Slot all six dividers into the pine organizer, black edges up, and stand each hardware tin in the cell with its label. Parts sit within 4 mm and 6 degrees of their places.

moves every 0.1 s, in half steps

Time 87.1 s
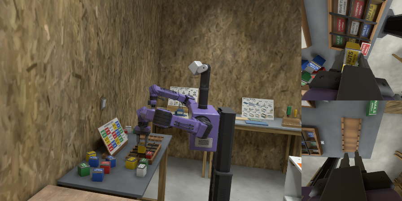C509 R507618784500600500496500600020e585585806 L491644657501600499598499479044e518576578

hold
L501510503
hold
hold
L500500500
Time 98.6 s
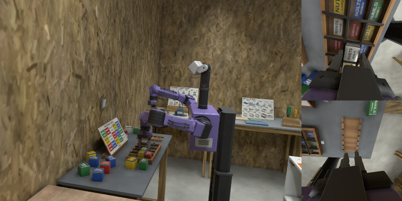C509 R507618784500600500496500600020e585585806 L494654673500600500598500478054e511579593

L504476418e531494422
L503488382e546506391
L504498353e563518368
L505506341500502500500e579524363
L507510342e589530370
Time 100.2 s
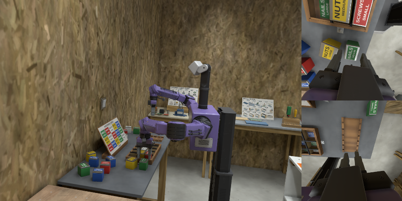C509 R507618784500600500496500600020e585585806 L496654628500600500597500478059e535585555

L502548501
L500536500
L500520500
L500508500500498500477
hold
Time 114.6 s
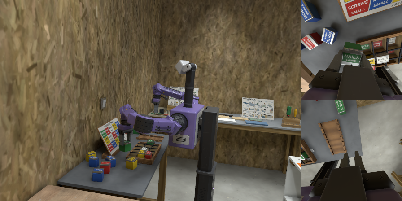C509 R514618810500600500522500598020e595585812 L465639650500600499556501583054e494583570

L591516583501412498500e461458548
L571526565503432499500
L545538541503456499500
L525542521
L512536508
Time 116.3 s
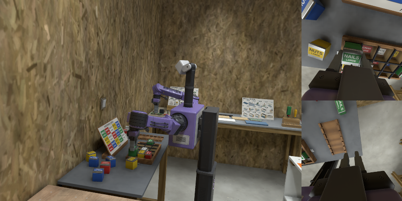C509 R514618810500600500522500597020e595585812 L477651661500600500521500598054e487579579

L496534500
L497530501
L500524500
L500516500
hold
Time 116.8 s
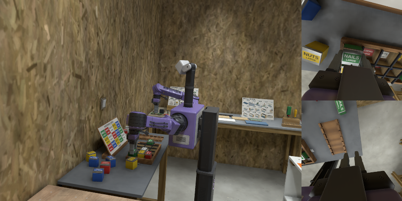C509 R514618810500600500522500598020e595585812 L476657661500600500521500598055e485581580

Le499510497
hold
hold
hold
hold
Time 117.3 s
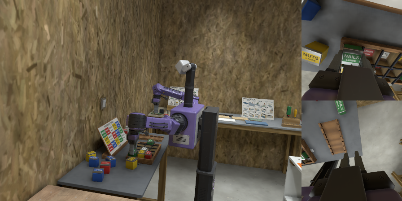C509 R514618810500600500522500598020e595585812 L476657661500600500521500598055e485582580

R480512504500498500535 L500500500500500500510
R456524508500494500500 L500498500500500500509
R424542515500490500500 L500480500
R397556517500486500500 L499462497
R377568521500484500500 L488446483
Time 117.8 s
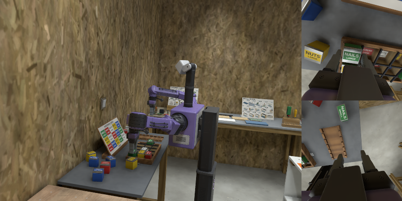C509 R505623812501600499518500598055e588579811 L476655661500600500521500598064e486581579

R364576524502482501500e374468486 L476442462
R358578523501482503500 L456440430
R356580524503480504500 L438442402
R355580521501480503500 L428444386
R356580522503480504500 L427450383
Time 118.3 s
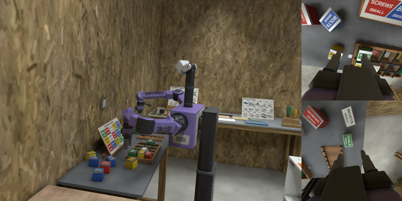C509 R476639817502600499505500600055e561575807 L466642646500600501521499598064e496584568

R363576523501482503500 L439460400
R372570521500484504500 L454472425
R397556517500488504500 L471484453
R423544512503490504500
R453526506503494504500 L495496491497500501500
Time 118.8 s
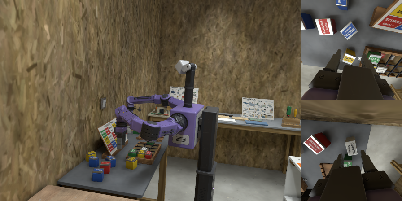C509 R455651821501600499496501600055e534585794 L458638634500600501521499598064e503590563

L499498497
hold
hold
hold
R500500500
R500504500
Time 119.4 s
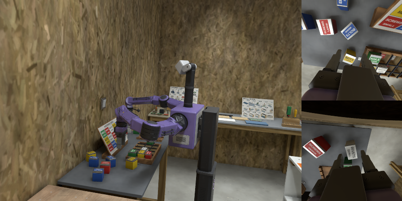C509 R453652821500600500495500600055e531588791 L458638633500600500521500598064e503589563

R498524499
R496544498
R496548498
R496536498
hold
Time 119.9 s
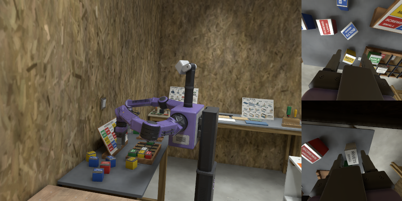C509 R452659821500600500495500600055e530591791 L458638634500600500521500598064e503589563

R500508500500500500471
hold
hold
hold
R500498500
R500478500e506498505
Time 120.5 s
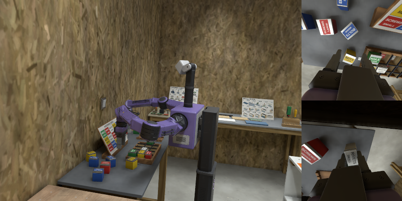C509 R452659821500600500495500600034e529591790 L458638633500600500521500598064e503589563

R501450498e510482507
R506412492500496500500
R512382479500492500500
R531380453500482500500
R550394424500472500500
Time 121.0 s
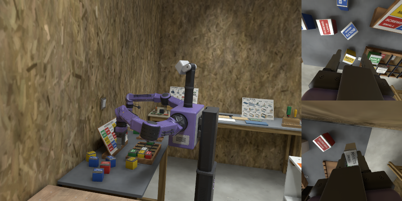C509 R454642817500600501489499599034e534583793 L458638633500600500521500598064e503589563

R568428395500462500500e597434553
R582458375498456499500e596454550
R590480363498452499500e588472544
R591492357496448498500e577480534
R591496355499448497500e563486526
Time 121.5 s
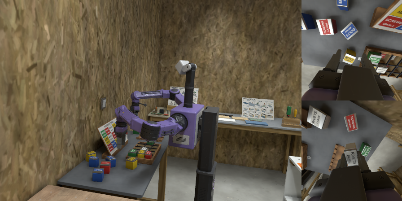C509 R468635795499600501464499593034e552573803 L458638634500600500521500598064e503589563

R591500355499446497500e550492520
R591500355499448497500
R593500356499448497500
R593500356499448497500
R593500356498448499500e508488497
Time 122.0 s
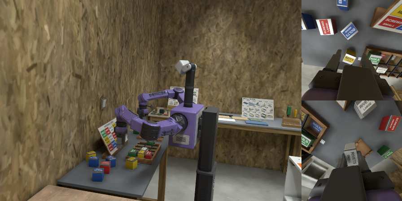C509 R487634765499600501431499573034e560571805 L458638633500600500521500598064e503589563

R591500355498448499500e496488494
R591500355498448499500
R591500355499448497500
R592502358499446497500
R591508360499448497500e447472462
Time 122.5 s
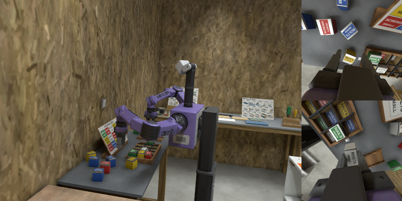C509 R504634737499600501410499544034e557566802 L458638633500600500521500598064e503589563

R587516364498450499500e437478455
R575536385496458498500
R558552412496468498500
R537560447498480499500
R519556474498490499500
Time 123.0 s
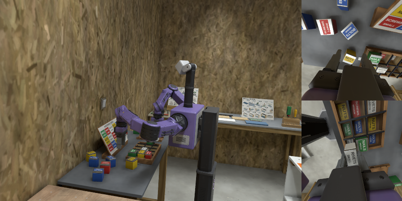C509 R516642718500600501403500522034e545564794 L458638633500600500521500598064e503589563

R507542490
R504524497
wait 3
R500500500
hold
hold
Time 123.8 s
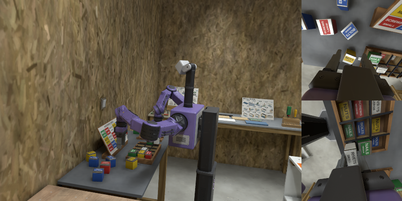C509 R517647718500600500402500521034e542566793 L458638633500600500521500598064e503589563

R501506498502500501500
R503512499503498504500
R503522499e487512496
R504532500502498505500
R503536499
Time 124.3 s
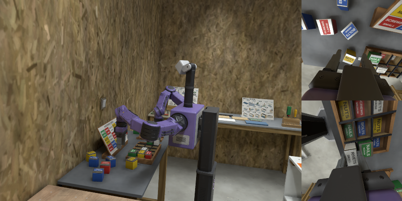C509 R517650717498600501402498520034e541567793 L458638633500600500521500598064e503589563

R503538499501500503508
R501534498
R500530500
R500524500
R502518501
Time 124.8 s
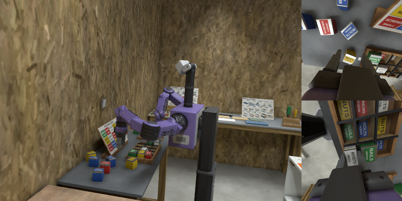C509 R517657717497600502402497521035e538570792 L458638633500600500521500598064e503589563

hold
hold
hold
R500502500500500500500
hold
hold
R500500500
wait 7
R500500500500500500510 L498500499500500500491
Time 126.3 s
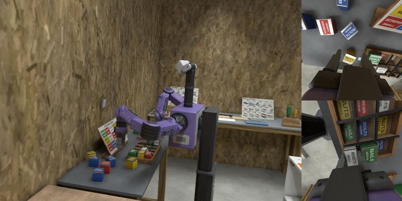C509 R517657717497600502402497521035e537570792 L458638633500600500521500598064e503589563

L479506497
R500498500 L454516494500498500500
R497484501 L421528489500496500500
R497468501 L392538486500494500500
R500450500500500500492 L369546482500494500500
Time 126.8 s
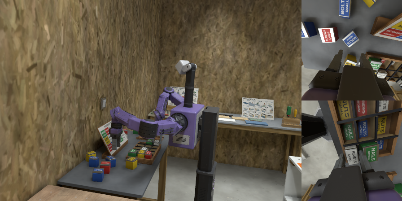C509 R517656717497600502402497521045e538569792 L451640632500600500520500598055e499587566

R501440498 L359548479499494502500
R500436500e527470504 L360548477501494503500
R500438500e526474506 L370546480501494503500
R502454501e520484505 L393536482
L419528488501496503500
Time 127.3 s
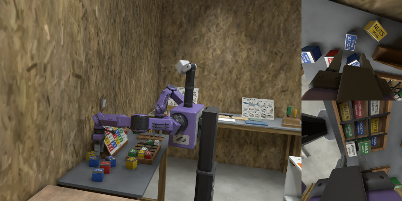C509 R517645717497600502402497521037e543563793 L425649629501600500516500599055e487583577

L452516493
L475508497
hold
R500500500
hold
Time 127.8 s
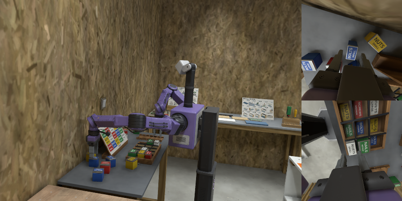C509 R517643717497600502402497521037e544563793 L417652628500600500514500599055e485583580

hold
L502524501
L503544499e496518500
L503548499e496520500
L501536498
L500520500
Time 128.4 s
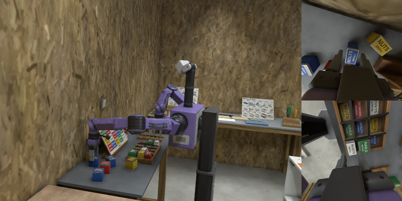C509 R517643717497600502402497521037e544563793 L417658628500600500515500599055e484585580

hold
hold
hold
L500500500500500500471
hold
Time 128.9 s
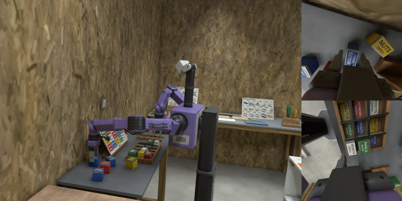C509 R517643717497600502402497521037e544563793 L417660628500600500514500599038e484586580

hold
hold
L502496501
L502472501
L502442501
L500402500
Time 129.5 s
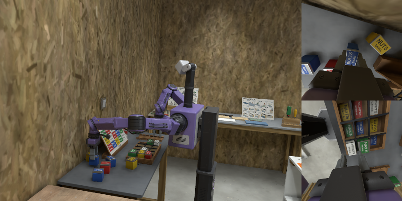C509 R517643717497600502402497521037e544563793 L417655628500600500514500599034e484585580

L500376500
L500382500e510470498
L500404500
L500440500
L500466500
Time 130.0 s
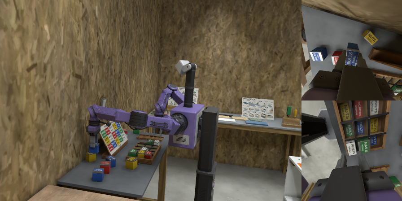C509 R517643717497600502402497521037e544563793 L417637627500600500514500599034e486579579

hold
hold
hold
hold
B499500501
B495500510
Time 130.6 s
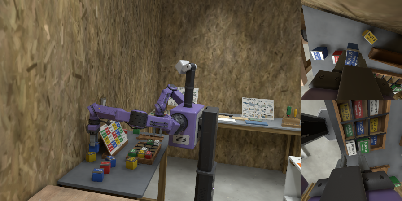C509 R517643717497600502402497520037e544563793 L417635627500600500514500599034e487579579

B487500527
L503498495 B479499544
B472499553
R505498494 L508496493 B470499555
B471499552
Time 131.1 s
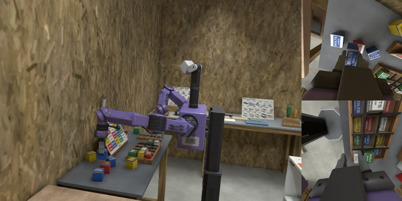C509 R522643703497600501400497504037e535563782 L439635597500600501498499600034e515579563

B476500545
B484500530
R496500503 L496502505498500499500 B493500513
L493502505
hold
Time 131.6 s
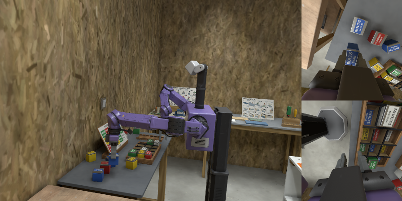C509 R527643696497600501400497495037e533563776 L454635584500600500488500599034e533579555

hold
hold
hold
R502500501
hold
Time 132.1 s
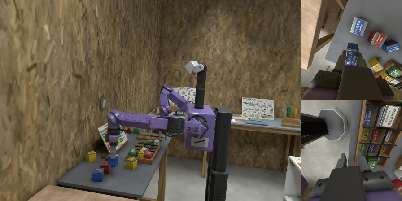C509 R527643696497600501400497494037e532563776 L454635583500600500488500599034e533578555

hold
hold
hold
R489498519 L515498520500514500500
R475494543 L529500547500532500500
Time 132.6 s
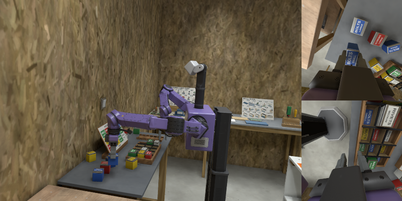C509 R527643696497600501400497494037e533563776 L454635583500600500488500599034e533578555

R452490577499500497500 L549500583500556500500
R439486604e567544592 L565498613500576500500
R427484625e580554596 L578498633500590500500
R421484633499500497500e584558589 L585498643500598500500
R421484633e579552571 L589500647501602498500
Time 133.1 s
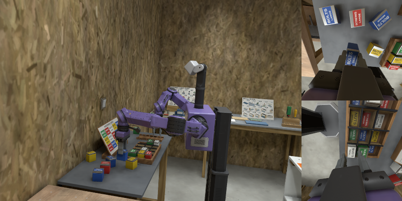C509 R516640713498600500400498494037e545571793 L464635601499600499530501595034e534578555

R425486624501500498500e566542552 L590500650501604498500
R440488602e548532534 L590500650501604498500
R455490576503500499500 L590500650501604498500e453486542
R473494547 L590500650501604498500e443486555
L592502650501604498500e437486567
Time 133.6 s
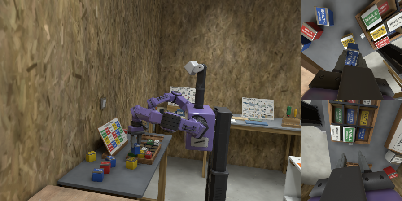C509 R503638734500600499400500494037e555578800 L483635633499600499588501548034e527575561

L592502650501602498500e432486578
L591502648501596498500e430486591
R499500502500500500500 L587500643503582499500e435486600
R500500500 L580504634503566499500e440490602
L566524607503542499500
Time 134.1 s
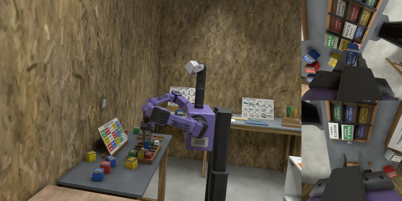C509 R503638735500600500400500494037e555578801 L499636658500600499600500493034e514572579

L549542579
L529556545
L514556522
L505542507
L501526503500502500500
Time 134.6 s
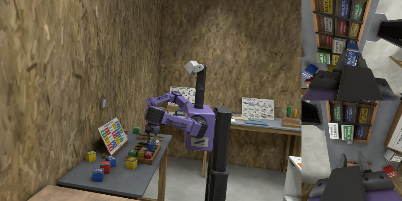C509 R503638735500600500400500494037e555578801 L507644671500600500598500479034e508575588

hold
hold
L500500500
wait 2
L500506500
L502514501501498503500e496514498
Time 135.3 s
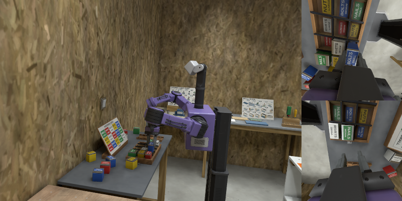C509 R503638735500600500400500494037e555578801 L507647671500600500598500478034e508575589

L502526501
L503534499500500504500
L503538499
L503538499499500502508
L502534501
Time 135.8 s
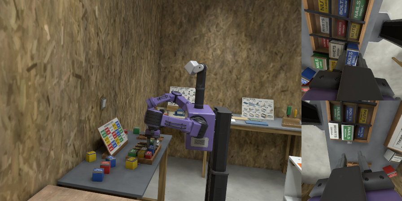C509 R503638735500600500400500494037e555578801 L507653671498600500598502478034e507579589

L500530500
L500524500
L500518500
hold
hold
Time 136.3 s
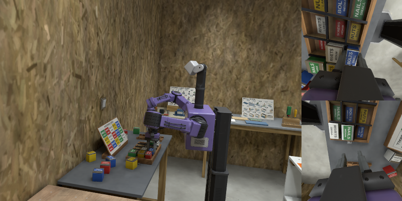C509 R503638735500600500400500494037e555578801 L507657671498600500598502479035e506581590

hold
R502486523 L500502500500500500510
R504470551 L500498500
R506446589 L498486499
R508430617 L497470501e504490495
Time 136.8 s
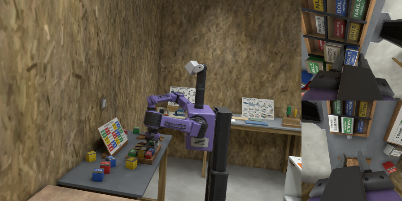C509 R504633744499600500400499494037e561579803 L507657671498600500598502479044e506581590

R509420633 L496458498
R513418635501500498500 L495454497502502501530
R511430616 L476464484500508500500
R506448589 L438472472502514505500
R497470556 L401484453500524504500e516516452
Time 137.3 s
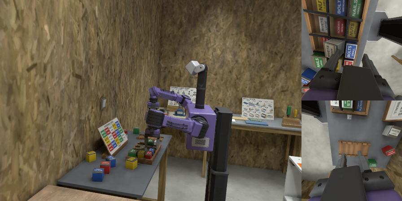C509 R507619766499600499400499494037e575586807 L507650669501600501596499473069e508579587

L369496431500532504500e520532441
L337506411499538506500e520544441
R483504494501500498500 L489510495502500496500
L504514497499502493494
hold
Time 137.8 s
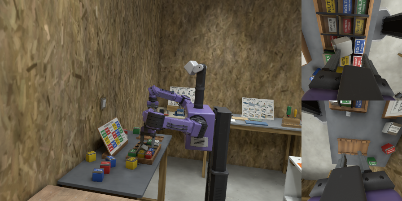C509 R505618768500600499400500494037e576586808 L500647668499600505594503466068e509580582

L509512495496498494500
hold
L498508499
hold
L501504498
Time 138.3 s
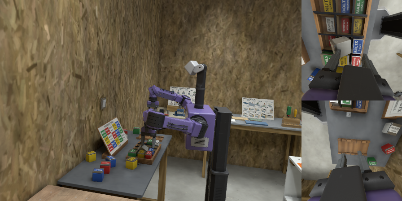C509 R506618768500600499400500494037e576586808 L501647668500600503594501467068e509580583

L501504498
L501502498
hold
L500498500
L501488498
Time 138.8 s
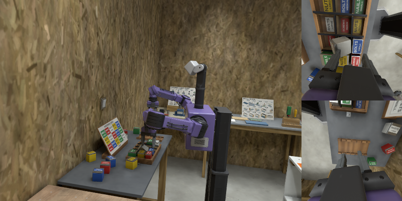C509 R506618768500600499400500494037e576586808 L501647668501600503594500467068e509579583

L501478498
L501470498
L500466500
L500466500
L500470500
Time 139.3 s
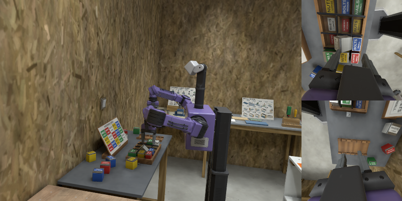C509 R506618768500600499400500494037e576586808 L501641667502600503594500467068e510576583

L500480500e501498498
Le500500500
hold
hold
L488508506496498485497
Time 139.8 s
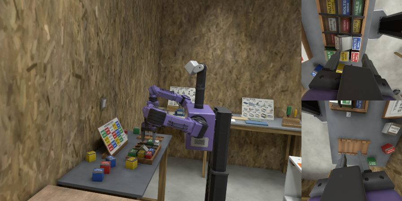C509 R506618768500600499400500494037e576586808 L501639667502600503594499467068e511575583

L474514512489496468500
L453526520480492444500e461524581
L438532528475490426500e453536617
L431534533476488415500e454548642
L433532534478488416500e462558657
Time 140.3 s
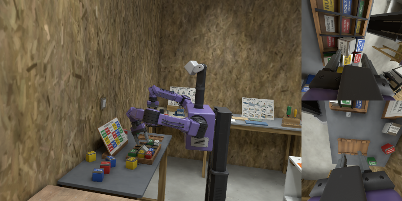C509 R505618768500600500400500494037e576586808 L491644672543590490587456476065e504580599

L441524530484488428500
L455516525488490446500
L470510517494494466500
L485504508497498483500
R501500498 L492502503
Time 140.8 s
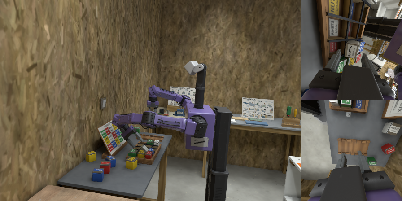C509 R505618768500600499400500494037e576586808 L484647676569571487569430483065e501589622

hold
hold
hold
L512512497
L525524494498500499500
L536534490
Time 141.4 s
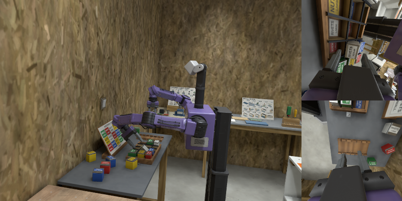C509 R505618768500600499400500494037e576586808 L485648675569571487569430484065e501589622

L538538489
L533532491
L522522495
L512512497
hold
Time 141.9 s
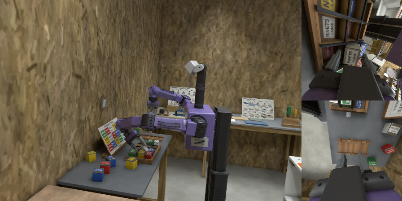C509 R505618768500600499400500494037e576586808 L491654674569571486569429484065e501591617

hold
hold
hold
L500500500498498499471
hold
